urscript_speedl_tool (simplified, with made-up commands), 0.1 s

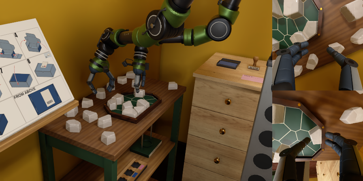R 38 584 1322, 4 99 15, 25 -15 96, 40, tips 0 -29 146, 12 29 147, -12 28 147. L -132 561 1223, 11 99 -7, -92 8 -39, 49, tips 0 33 145, 12 -32 147, -12 -33 147. Base. Camera 641, 2 42 91, 100 -4 0

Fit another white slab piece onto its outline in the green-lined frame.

right: speedl(in_tool([0.071, 0.166, -0.049, 0.21, -0.15, 0.91]), a=5)
right: rq_move(165)
right: set_thumb([0.000, 0.000, 0.000])
right: set_index([0.000, 0.000, 0.000])
right: set_middle([0.000, 0.000, 0.000])
left: speedl(in_tool([0.003, 0.002, 0.000, 0.00, 0.00, 0.00]), a=5)
left: rq_move(156)
left: set_thumb([0.000, 0.000, 0.000])
left: set_index([0.000, 0.000, 0.000])
left: set_middle([0.000, 0.000, 0.000])
set_base([0.000, 0.000, 0.00])
